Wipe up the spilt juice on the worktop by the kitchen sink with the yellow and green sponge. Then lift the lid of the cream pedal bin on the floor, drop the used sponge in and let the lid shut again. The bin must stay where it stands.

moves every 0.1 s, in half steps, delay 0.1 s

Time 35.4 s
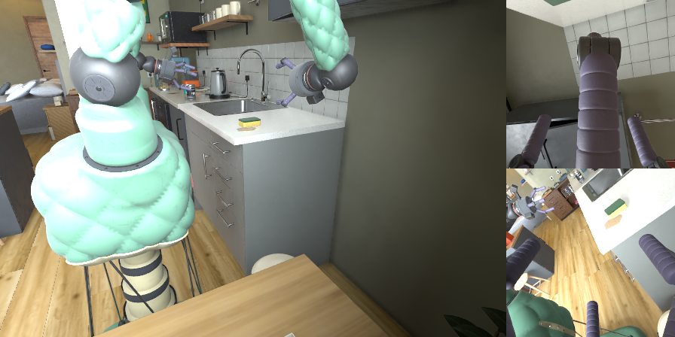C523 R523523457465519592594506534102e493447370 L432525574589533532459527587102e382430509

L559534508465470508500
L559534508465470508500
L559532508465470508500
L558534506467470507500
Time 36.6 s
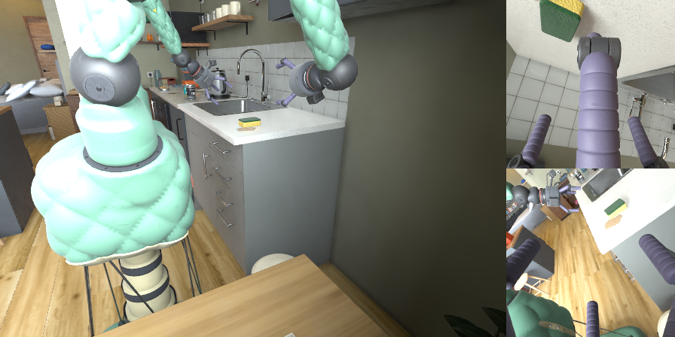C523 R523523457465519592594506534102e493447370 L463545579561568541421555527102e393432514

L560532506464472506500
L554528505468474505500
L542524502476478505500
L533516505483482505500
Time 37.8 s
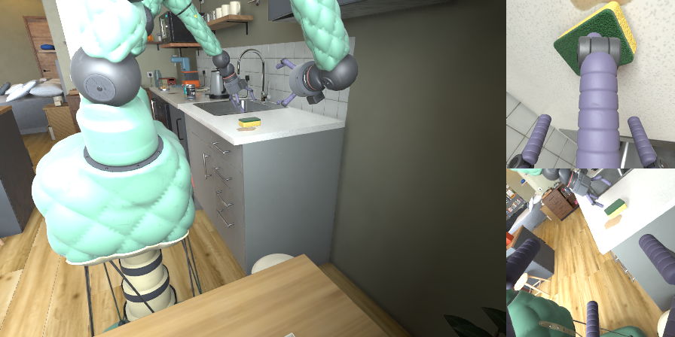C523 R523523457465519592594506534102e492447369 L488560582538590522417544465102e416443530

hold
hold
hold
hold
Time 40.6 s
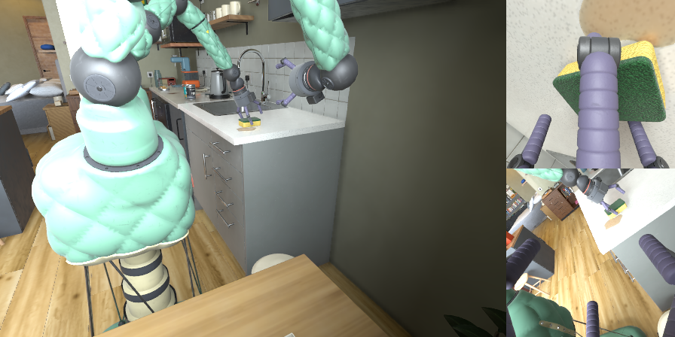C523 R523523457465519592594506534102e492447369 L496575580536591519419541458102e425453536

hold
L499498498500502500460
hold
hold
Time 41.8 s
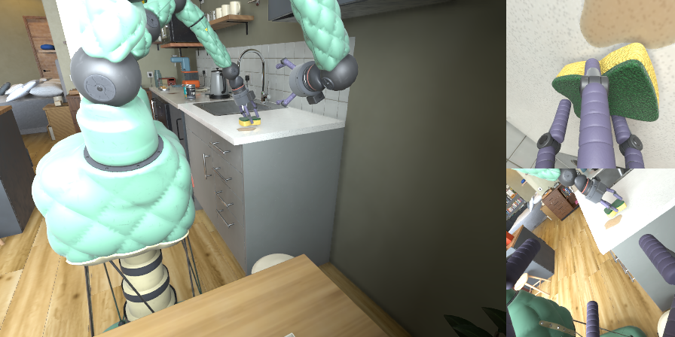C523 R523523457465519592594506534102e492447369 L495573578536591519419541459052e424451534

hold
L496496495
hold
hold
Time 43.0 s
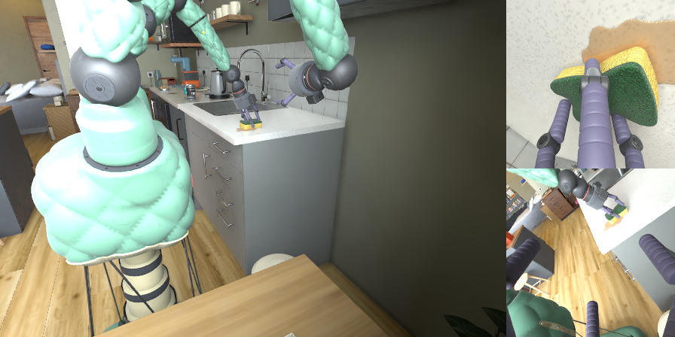C523 R523523457465519592594506534102e493447370 L499576565536591519419541458053e428451530

L509502423
L484502436
L459502474
L449502512
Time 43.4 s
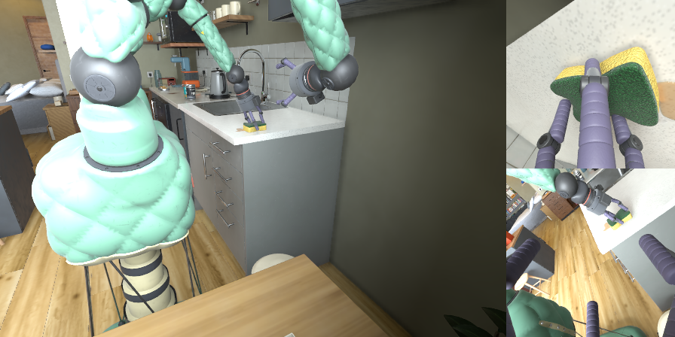C523 R523523457465519592594506534102e493447369 L501576555536591519419541458052e428451525

L447504548
L453504568
L454504573
L454502571
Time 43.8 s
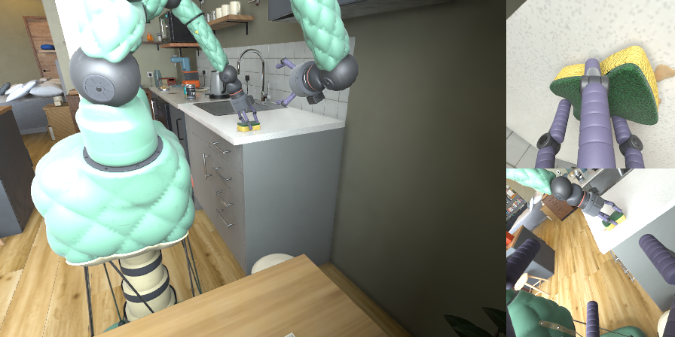C523 R523523457465519592594506534102e492447369 L494576560537591519419541458053e424449528

L445502547
L440502517
L457502479
L484502452
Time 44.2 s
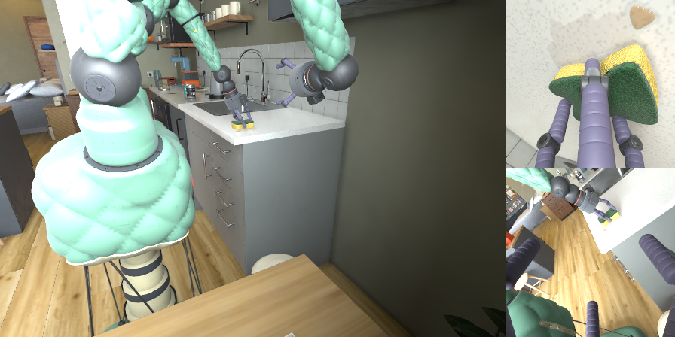C523 R523523457465519592594506534102e493447369 L486576568537591519419541458053e420448533

L510502433
R499498496 L528502423e517506464
L535502419e521506465
L537502419e523510464
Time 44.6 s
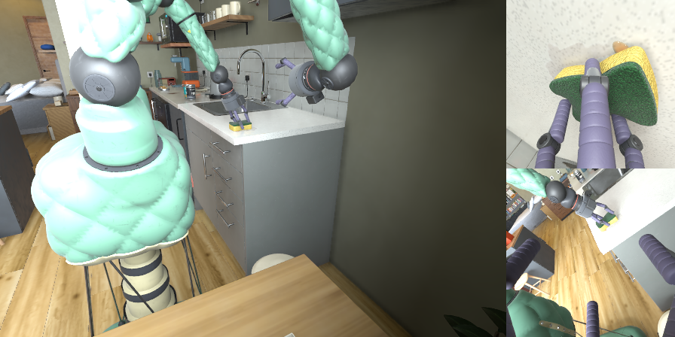C523 R522523457465519592594506534102e493447370 L485576560536591519419541458053e418448527

L535488419
L534468424
L534448424
L534434424
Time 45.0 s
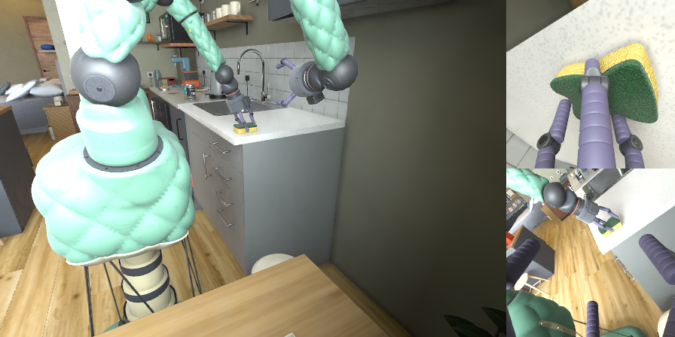C523 R523523457465519592594506534102e492447369 L491574547536591519419541458052e421447520

L536434415
L540440407
L538456414
L530468431
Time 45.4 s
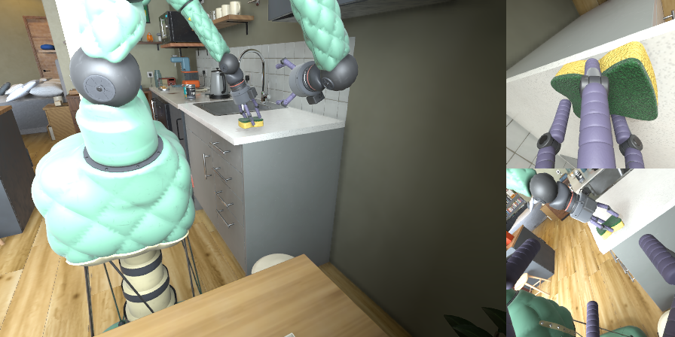C523 R523523457465519592594506534102e492447369 L498564534536591519419541458052e421441513

L517482458
L507490479
hold
hold
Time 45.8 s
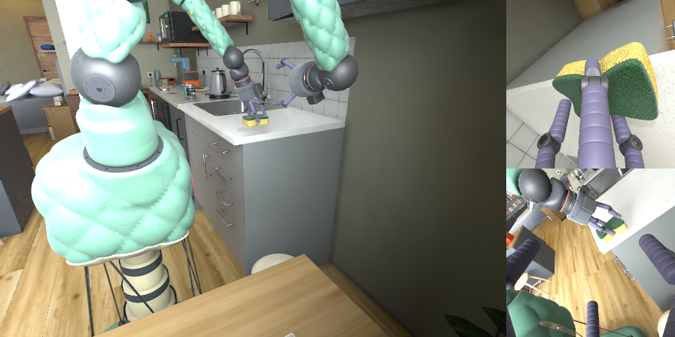C523 R523523457465519592594506534102e492447369 L502560525536591519419541458052e422439509

hold
R504518505496502495500 L507496494498500499500
R510542514491504490500 L514494490496498499500
R522578525482508482500 L521492486494496500500
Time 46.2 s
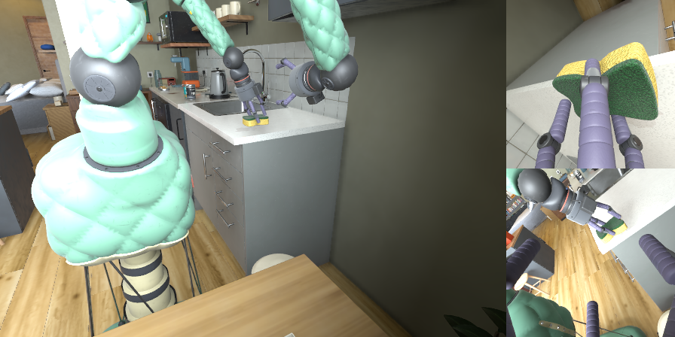C523 R523523457466519592594506534102e493447370 L502560524536591519419540458052e422439509

R530602533477512477500 L525492485494494500500
R536620538471514473500 L532492480494494500500
R536628540469516471500 L539492476493492498500
R538630537466516470500 L547492474491492498500
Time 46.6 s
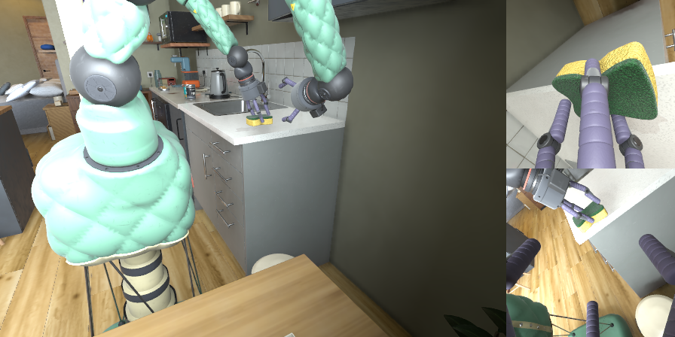C523 R527539462474533591596498529102e497452374 L507559522536592516420539454052e425439509

R540630536464516469500 L548492472489490497500
R539628535464514469500 L553492474489490497500
R537626533462514469500 L553496474489488497500
R536624531463514471500 L555496476491488498500
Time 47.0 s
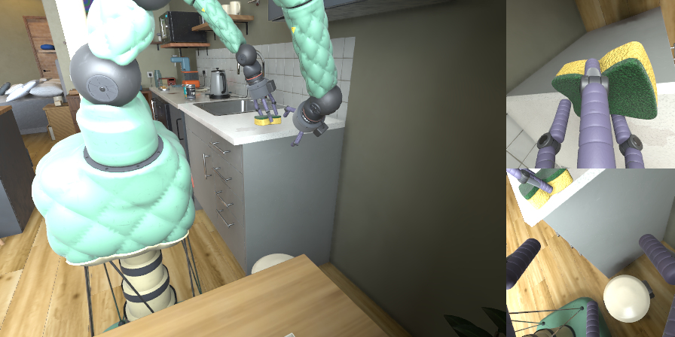C523 R534561469488554584597487522102e501459382 L515558518536592513423537448052e431440508

R536622531463514471500 L557498475491488498500
R537622529461512472500 L558498479491488496500
R537622529461512472500 L559502481491488496500
R537622527461510472500 L558504483491488496500
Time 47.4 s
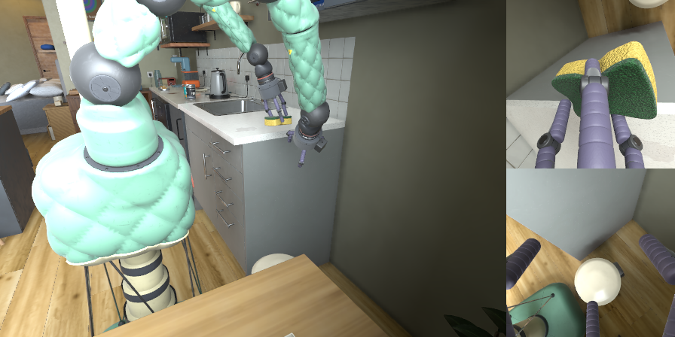C523 R541583474504571570595476519102e505469392 L525558514536593510428535440052e439442507

R537622527461510472500 L558504485491488498500
R536622525459510472500 L556506486493488498500
R536622525459510474500 L553506489495490497500
R536622525459510474500 L549506490495490497500
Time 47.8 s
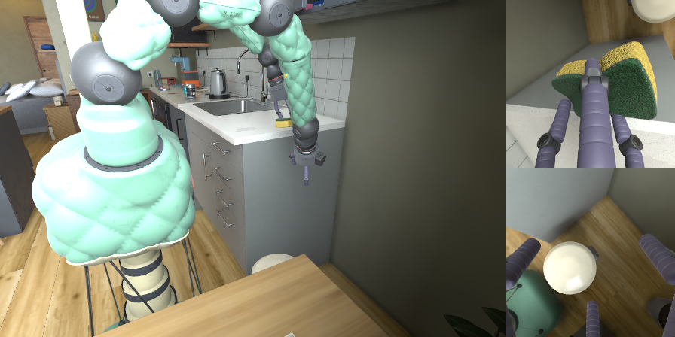C523 R547604479519583552592466521102e506482405 L535560511536593508433532433052e446446506

R538622524460510476500 L545506491495490497500
R538620522460508476500 L538506493495492497500
R535614521463506479500 L528504496498494499500
R525592516470506482500 L520502496498496499500
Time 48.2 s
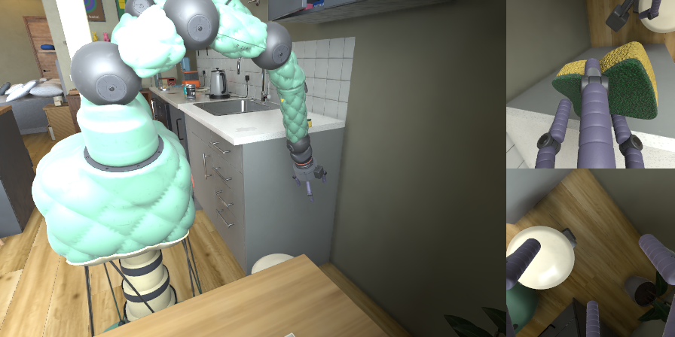C523 R554625483532590530588460526102e507500421 L544562510537593507437531429052e452450505

R518564512478504488500 L515500496498496499500
R510534505 L511498495
R505512503495502495500
hold
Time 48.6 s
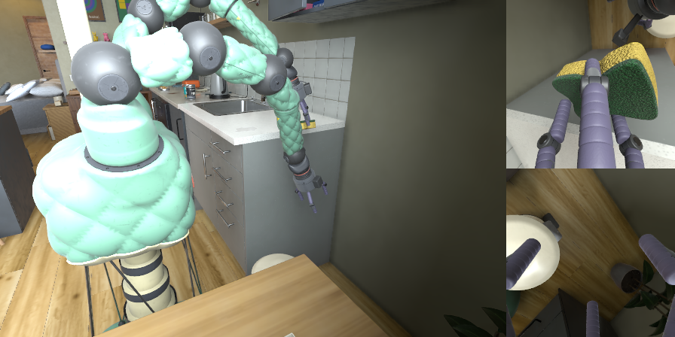C523 R558639486540590516585457530102e506514430 L547562510537593507439530427052e454452505

hold
hold
hold
hold
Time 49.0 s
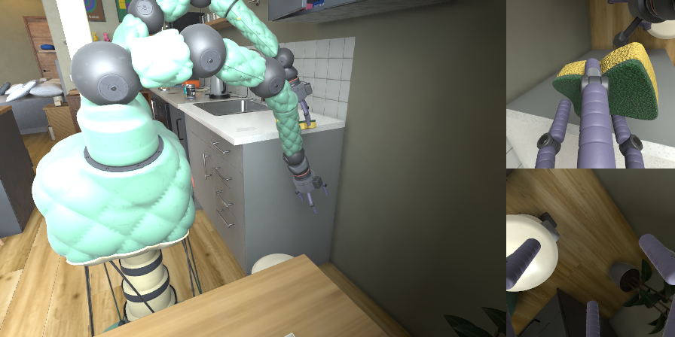C523 R558639486541590515585457530102e505515431 L547562510537593507439530427052e455452505

R499494496
R498494494
hold
hold
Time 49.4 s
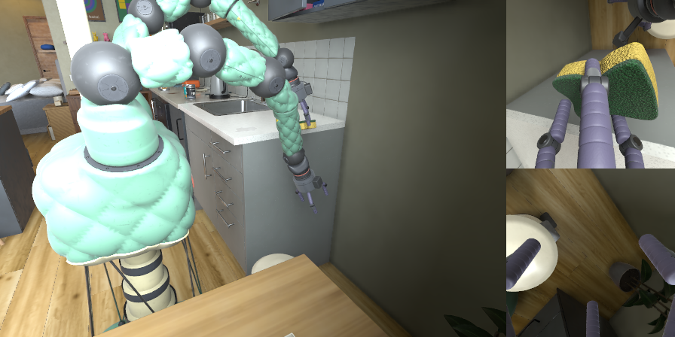C523 R558639486541590515585456530102e506515431 L547562510537593507439530427052e455452505

hold
hold
R498500499 L498502499
R498508499e498518501 L498510499e507516502
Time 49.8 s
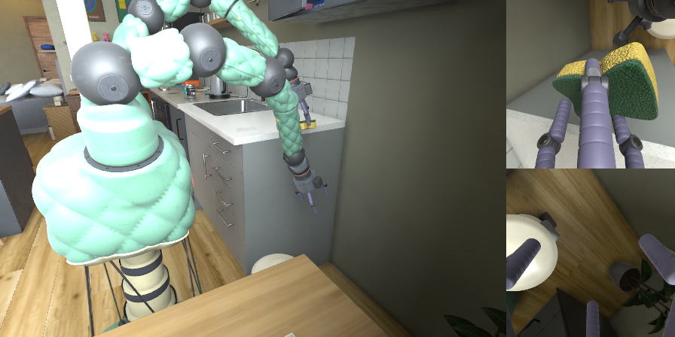C523 R558639486541590515585457530102e506515430 L547562510537593507439530427052e455452505

R498520499e498530501 L498522499e507528502
R497534497e499542498 L499532498e506542500
R497544497e500552500 L499542498e506554500
R499552498e500560500 L499552498e506560500
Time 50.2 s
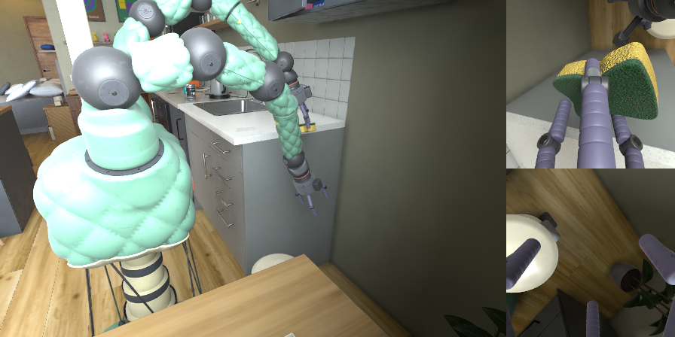C523 R558643486541590515585457530102e505518431 L547566510537593507439530427052e455455505

R499558498e501568502 L498560499e509564502
R499556498e501564502 L498556499e507560502
R499552498e500560500 L498552499e506558500
R498540499e500550500 L499540498e506550500
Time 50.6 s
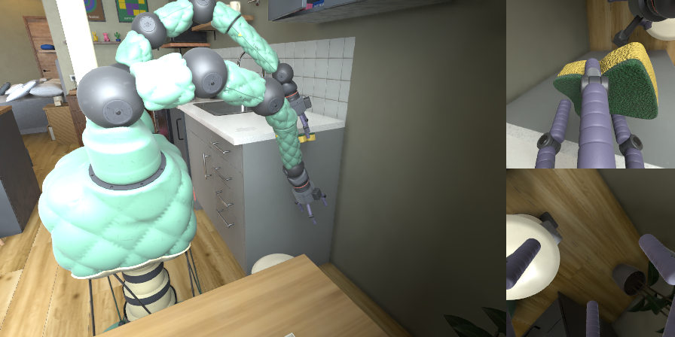C523 R558653486541590515585457530102e505528431 L547576510537593507439530427052e456465505

R498540499e500550500 L499540498e506550500
R498542499e500550500 L497542497e506550500
R499542498e502550501 L497542497e506552500
R499540498e502550499 L499540498e504550499
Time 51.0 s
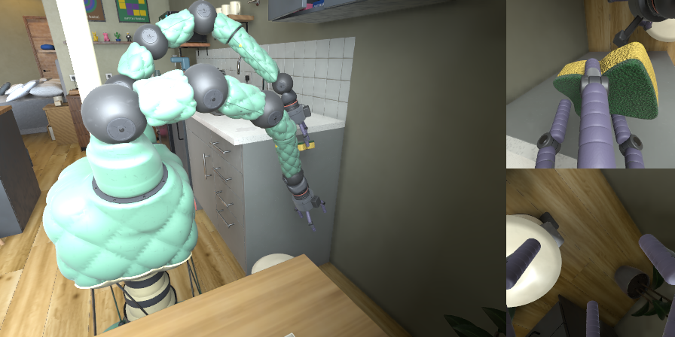C523 R558661486541590515585457530102e505536431 L547584510537593507439530427052e456473505

R499540498e502550499 L499540498e504550501
R498546499e500556500 L497548497e506556500
R498548499e502556499 L498548499e504556501
R498554499e500562500 L498554499e506562500
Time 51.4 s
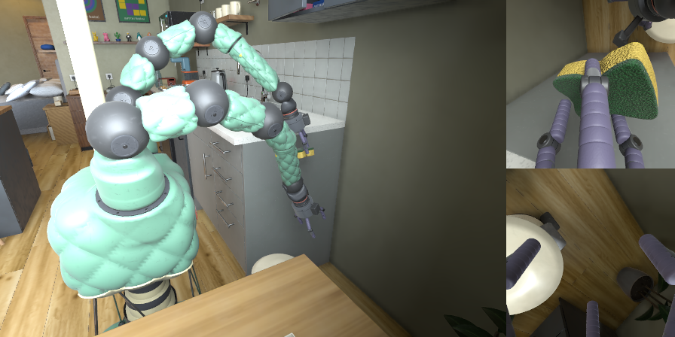C523 R558668486541590515585457530102e505544431 L547592510537593507439530427052e456481505

R498552499e502560499 L499550498e506560500
R499552498e502560499 L499552498e506560500
R499550498e502558499 L499550498e504560499
R498548499e500558500 L498550499e504558499
